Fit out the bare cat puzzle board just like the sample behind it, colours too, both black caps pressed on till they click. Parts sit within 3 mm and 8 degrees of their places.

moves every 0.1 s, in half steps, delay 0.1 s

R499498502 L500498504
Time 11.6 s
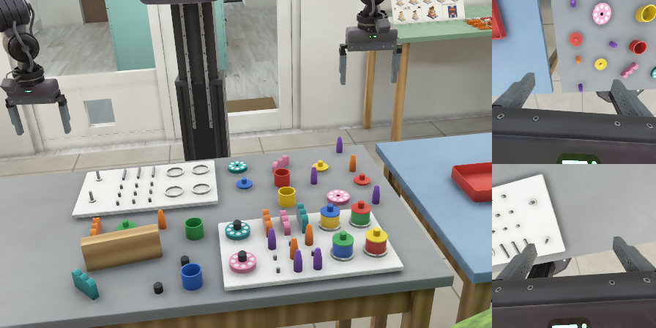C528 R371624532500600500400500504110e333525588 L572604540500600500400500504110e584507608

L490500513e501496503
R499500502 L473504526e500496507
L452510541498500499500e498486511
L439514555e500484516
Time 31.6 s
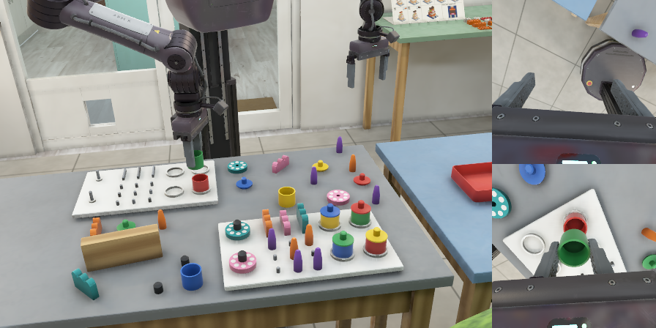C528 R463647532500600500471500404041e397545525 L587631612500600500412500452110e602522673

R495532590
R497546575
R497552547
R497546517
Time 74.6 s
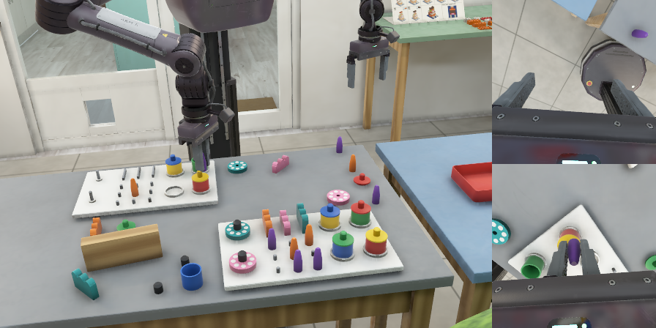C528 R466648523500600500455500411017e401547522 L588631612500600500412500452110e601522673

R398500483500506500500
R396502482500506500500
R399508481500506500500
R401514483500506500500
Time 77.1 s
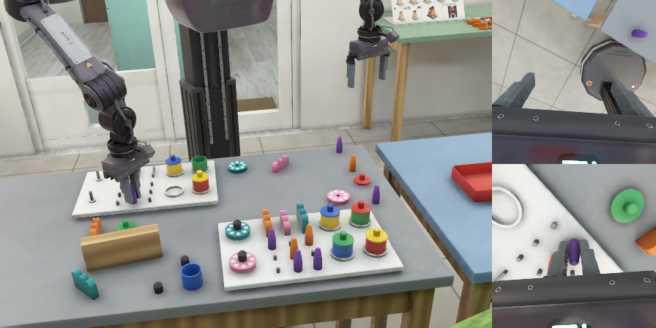C528 R424665515501600500448500415017e377544543 L587631612500600500412500452110e602522673

hold
hold
R499502502500500500513
hold
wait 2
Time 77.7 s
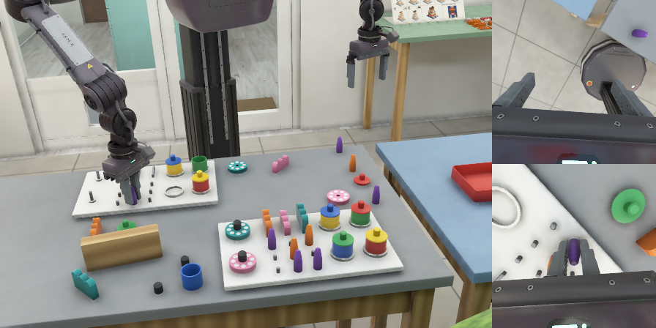C528 R424665515500600500447500415017e377544542 L587631612500600500412500452110e602522673

hold
hold
R502492501
R501472503
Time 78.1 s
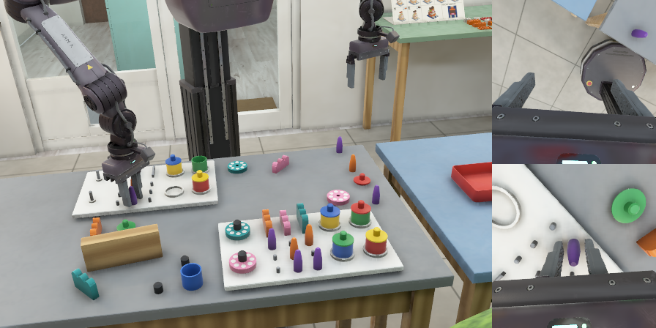C528 R424666515500600500448500415030e377544542 L587631611500600500412500452110e602522673

R502448504500500500508
R513432513500498500500
R531428523500494500524
R554450542500492500500
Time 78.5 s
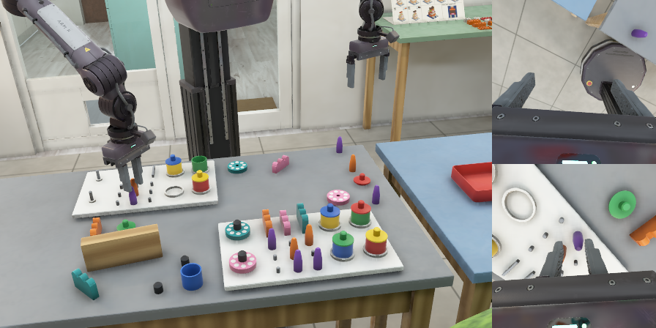C528 R426654516501600500448500414031e374541546 L587631612500600500412500452110e602522673

R578476556500488500534
R587492564502486501500e543514444
R587494564502484501510e555512435
R587496561500484500500
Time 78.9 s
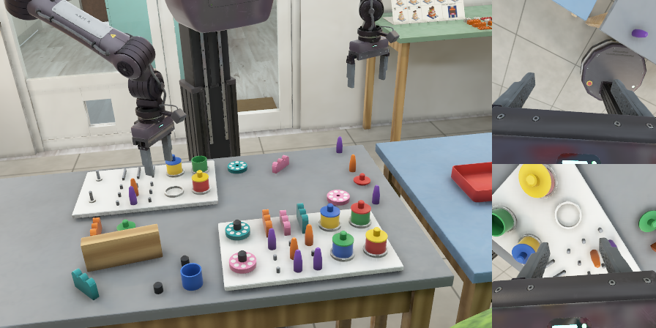C528 R443649528500600500457500410076e378542541 L587631612500600500412500452110e602522673

R586500566500484500500
R586500566500484500500
R585500565500482500500
R586502563500484500500e615532445
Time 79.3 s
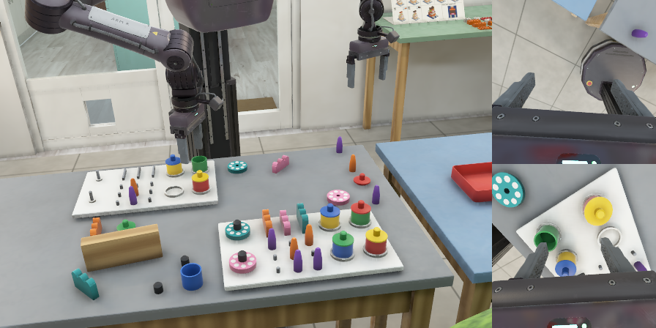C528 R462648542500600500468500405076e394547527 L587631612500600500412500452110e602522673

R586506563500484500500e624530453
R584512562500486500500e626534468
R579520559501488498500e616538486
R558528544501490498500
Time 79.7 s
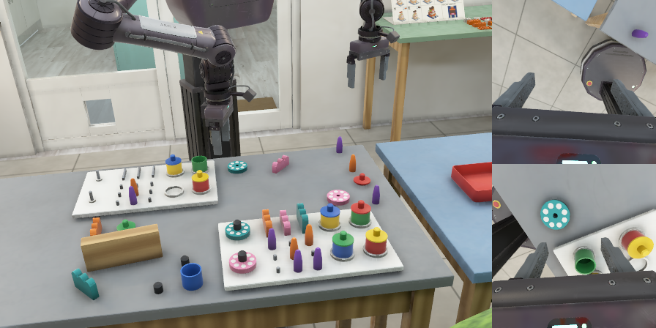C528 R481651555500600500479500402076e421555517 L588631612500600500412500452110e602522673

R531532526500492500500
R512522512
hold
hold
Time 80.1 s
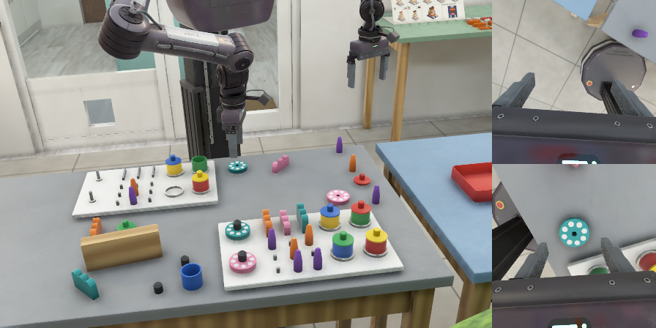C528 R488656560500600500484500401076e434561517 L588631612500600500412500452110e601522673

hold
R499516502
R497534501
R496546500
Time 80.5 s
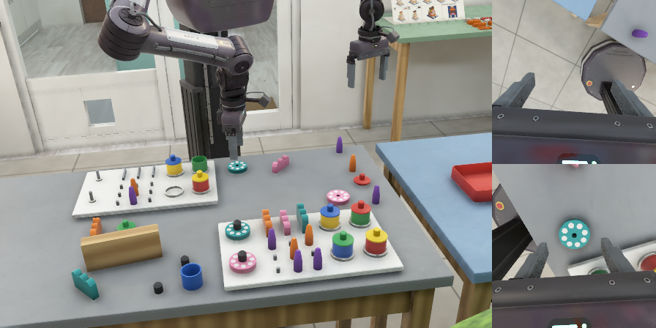C528 R488659560500600500484500401076e434562517 L588631612500600500412500452110e601522673

R497552501
R497546501
R497532501
R498516499
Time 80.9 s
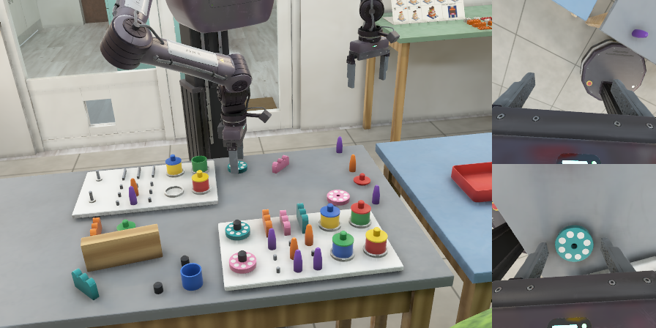C528 R488669560500600500484500401076e434567519 L588631612500600500412500452110e601522673

hold
hold
R497498501499500497460
R497498501500500500460
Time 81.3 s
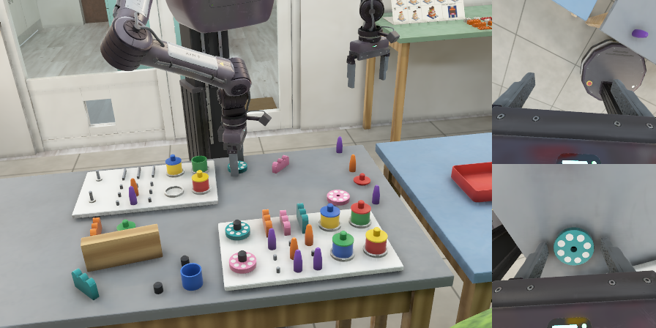C528 R488670560500600500484500401076e434568520 L588631612500600500412500452110e601522673

R497500501500500500460
hold
hold
R497498501500500500460
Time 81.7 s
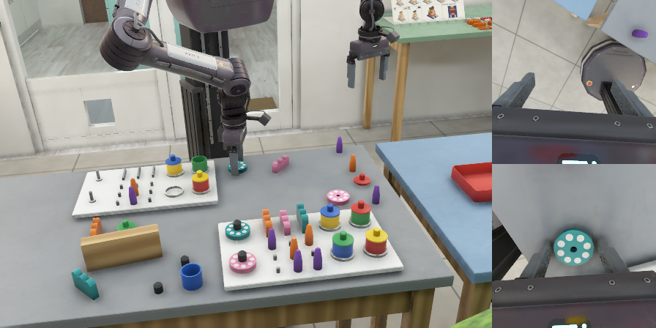C528 R488670560500600500484500401059e434568520 L588631612500600500412500452110e601522673

R497498501500500500460
R499498502500500500490
R499500502500500500490
R497500501500500500490
Re504494498
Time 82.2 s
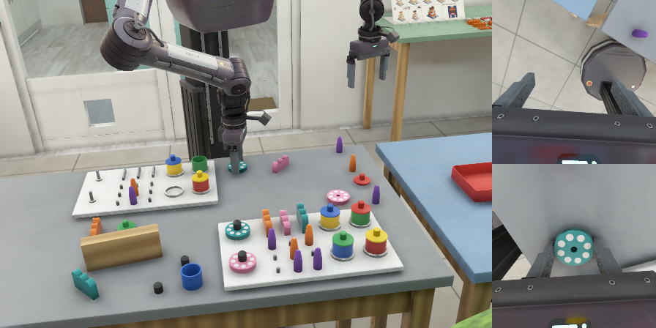C528 R488670560500600500484500401054e434568520 L588631612500600500412500452110e601522673

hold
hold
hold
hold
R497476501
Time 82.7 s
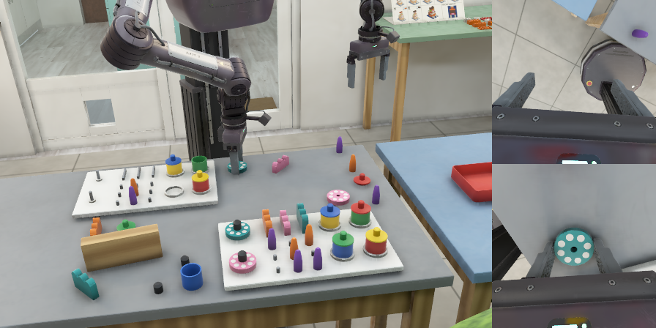C528 R488670560500600500484500401054e434567520 L588631612500600500412500452110e602522673

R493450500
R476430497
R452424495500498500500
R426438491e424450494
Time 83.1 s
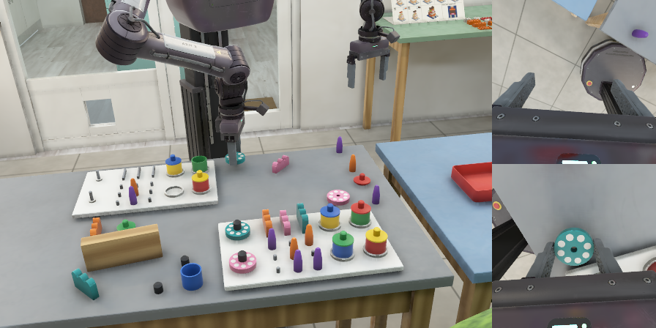C528 R486661560500600500484500401054e431563518 L588631612500600500412500452110e602522673

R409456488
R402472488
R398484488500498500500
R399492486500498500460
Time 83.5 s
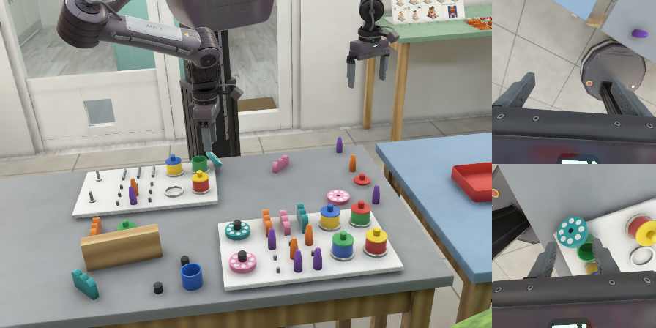C528 R468650557500600500485500401045e409553520 L588631612500600500412500452110e602522673

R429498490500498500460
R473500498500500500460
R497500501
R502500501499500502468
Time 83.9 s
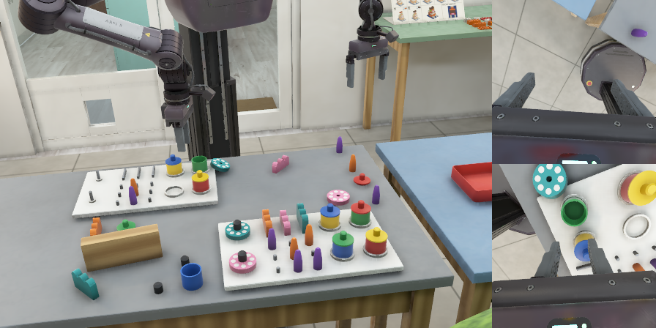C528 R453649556501600500486500401032e390548530 L587630612500600500412500452110e602522673

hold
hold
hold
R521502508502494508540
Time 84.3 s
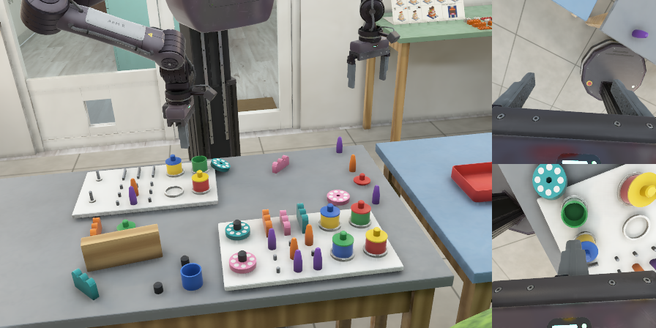C528 R454649555500600500486500401000e390548530 L588631612500600500412500452110e602522673

R547502512503486518540
R566504511502484524540
R572504513500482528540
R571506517499480529540e693512474
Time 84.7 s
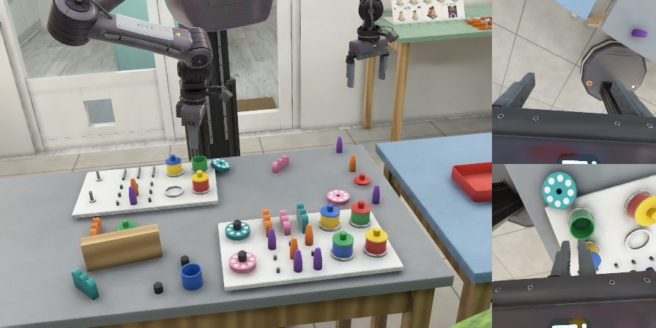C528 R462650557489599501494500400018e413554519 L587631611500600500412500452110e602522673

R569508518499480529540e694486495
R559512514499484525529e666478515
R547518512499486521500e626486527
R526516507500490512500e575492522
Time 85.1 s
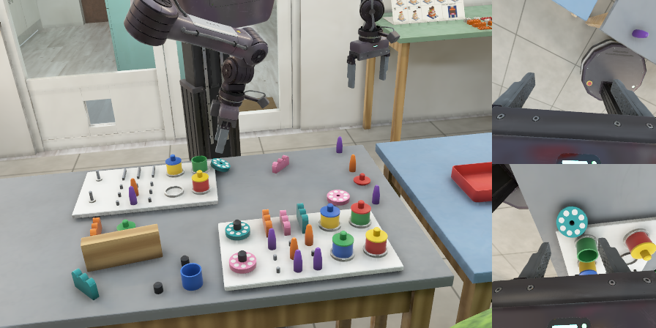C528 R477652560468595497508500400075e453554517 L588631612500600500412500452110e602521673

Re529498510
R497500501
hold
hold
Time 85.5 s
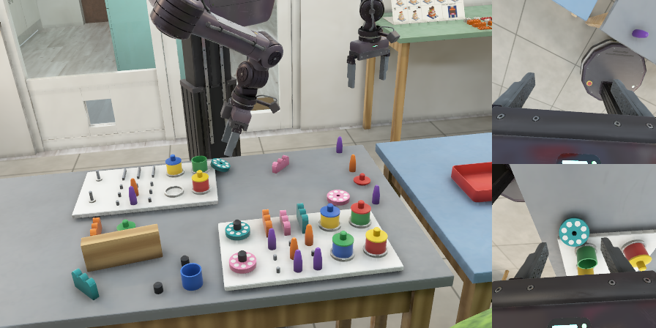C528 R481655561463593496512500401076e463553520 L588631612500600500412500452110e602522673

R495510501e507500504
R488526500e513498505
R482542499498502499500e509506505
R478550498
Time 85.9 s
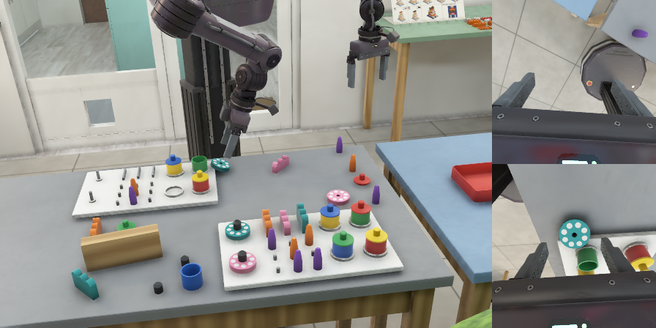C528 R480657561463593496512500401076e464552520 L588631612500600500412500452110e602522673

R478546498
R482534499
R489520498
hold
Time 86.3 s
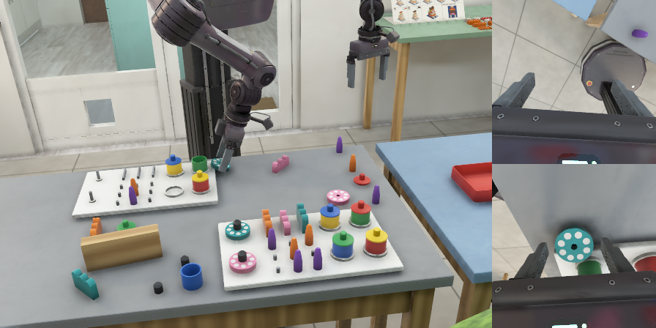C528 R476667560463593495511500401076e463557521 L588631612500600500412500452110e602522673

hold
R498498503500500500460
R499500502500500500460
R497500501500500500460
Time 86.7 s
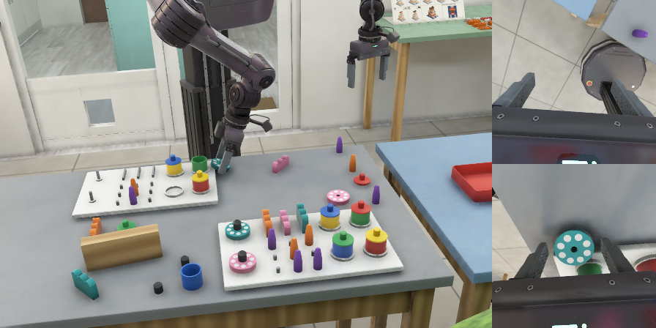C528 R476668560463593495512500401076e463558522 L588631612500600500412500452110e602522673

R497498501500500500460
R497498501500500500460
R497500501500500500490
R497500501500500500490
R497500501501500498490
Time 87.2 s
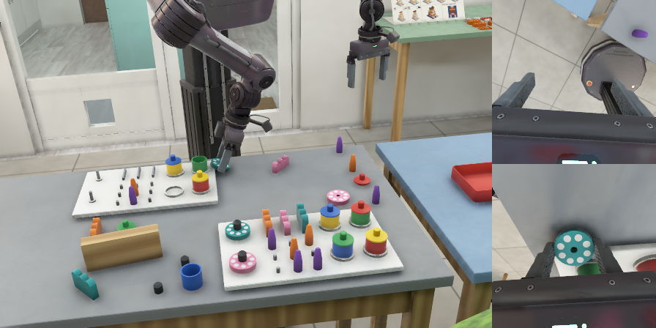C528 R476668560463593495512500401055e463558522 L588631612500600500412500452110e602522673

hold
hold
hold
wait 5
R497476501500500496500
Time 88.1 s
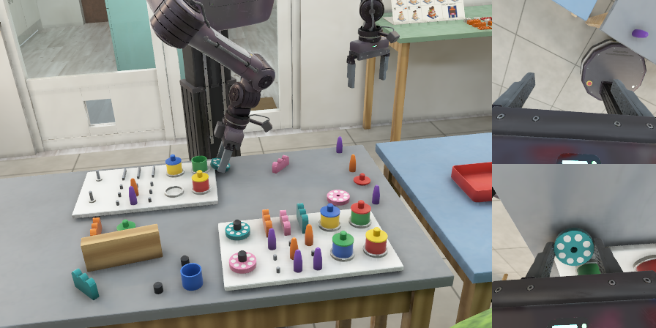C528 R476668560463593496512500401055e463558521 L588631612500600500412500452110e602522673

R493450500502500489500
R480430498501502482500
R464424495501506475500e407432465
R438444491502508473500
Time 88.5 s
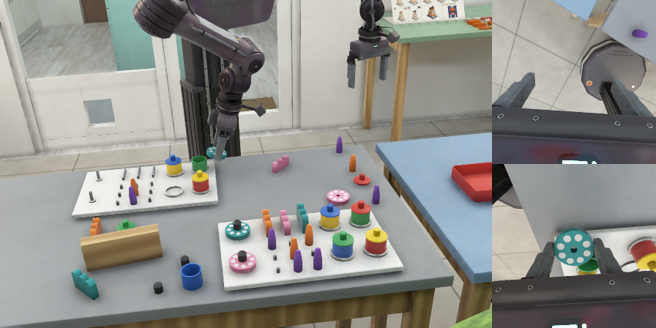C528 R473656560473596497510500401055e455551517 L588631612500600500412500452110e602522673

R418472488504510474500
R420488489503510476500e332464509
R429494490501510479500e348466532
R436496490500510481500
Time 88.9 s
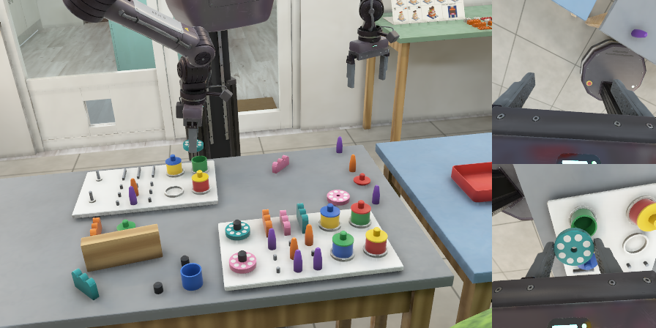C528 R457650557492600500503500400055e422540515 L587631611500600500412500452110e602521673

R437496492500510488500e336498579
R432498492499510495500e347514604
R429500490499510497500e357520629
R426500491501512498500
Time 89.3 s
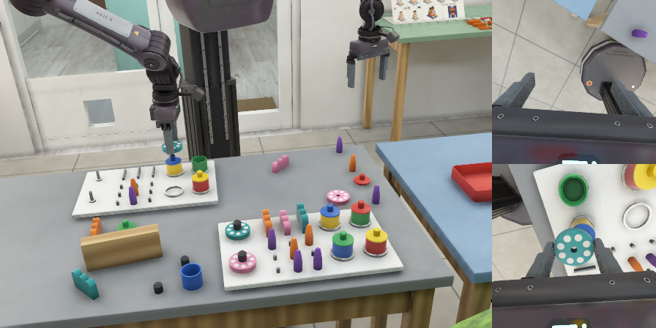C528 R443650555500600500495500400055e386539532 L587631612500600500412500452110e601521673

R422500490500512500500
R420500489500512500500e436498639
R409500488499514502500e460474618
R397500485499516502500e475454599
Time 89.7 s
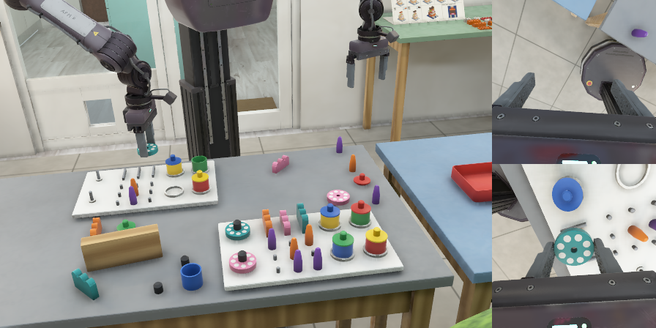C528 R426650552501600500486500401055e365541565 L587631612500600500412500452110e602522673

R396502482499514502500e487456581
R396506482500514500500
R400512484498514499500
R412522487497512501500
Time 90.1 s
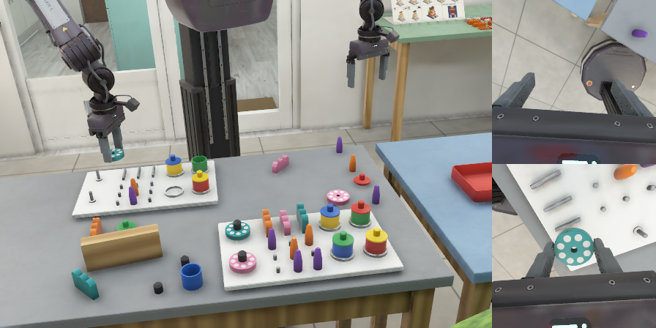C528 R403651548500600500475500403055e361532584 L587631612500600500412500452110e602522673

R446534493
R476536497500502500500e500516481
R491522499
hold
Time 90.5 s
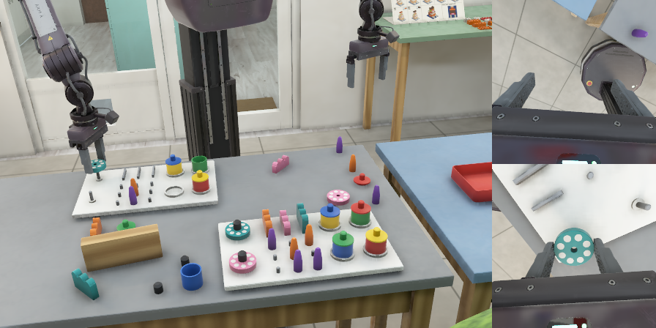C528 R393658547500600500471500404055e361532586 L587631612500600500412500452110e602522673

hold
hold
hold
R502498501
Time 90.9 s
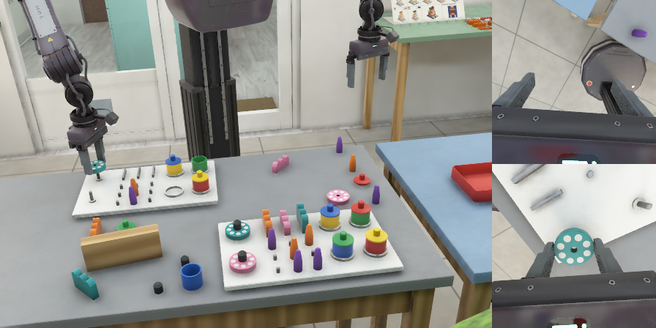C528 R393658547500600500471500404055e361532585 L587631612500600500412500452110e602522673

R503498502
R503498502
hold
hold
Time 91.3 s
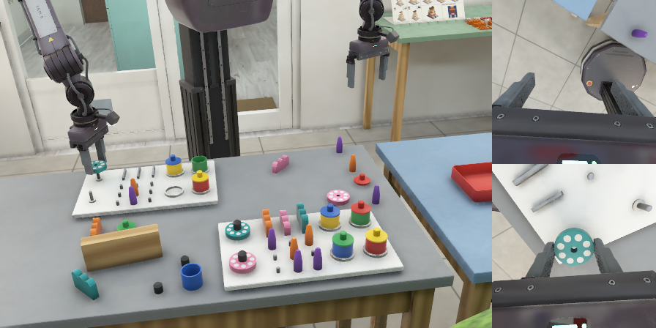C528 R393658547500600500471500404055e361532585 L587631612500600500412500452110e602522673

hold
R499502502
R499504502
R502506501
R502508501e501500482
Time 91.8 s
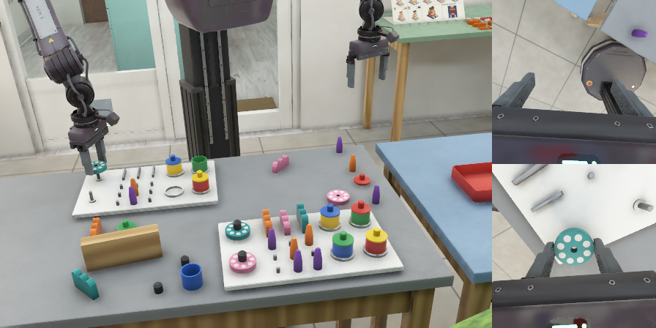C528 R393659547500600500471500404055e361532585 L587631612500600500412500452110e602522673

R499510502e503494476
R499510502e503496476
R499510502e502498480
R499510502e502498480
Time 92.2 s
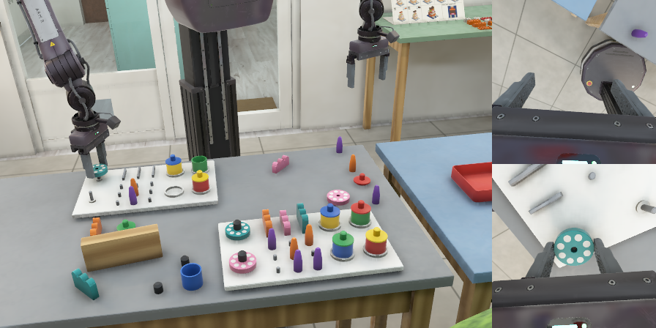C528 R394661547500600500471500404055e361532581 L587631612500600500412500452110e602522673

R501510503e504496474
R501510503e503500479
R499510502e504500477
R499508502e504500481
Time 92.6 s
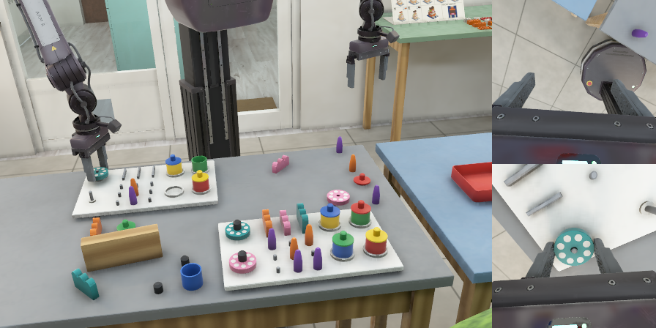C528 R394664547500600500471500404055e362531576 L587631612500600500412500452110e602522673

R499508502e504502481
R499510502e504502481
Re504498481
R501502503
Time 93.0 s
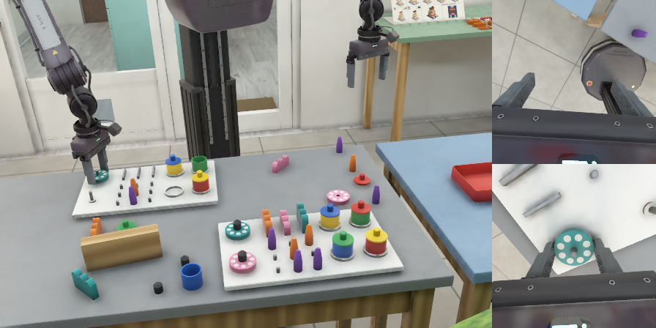C528 R394666547500600500471500404055e363531572 L587631612500600500412500452110e602522673

R499500502
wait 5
R501500503500500500515
hold
hold
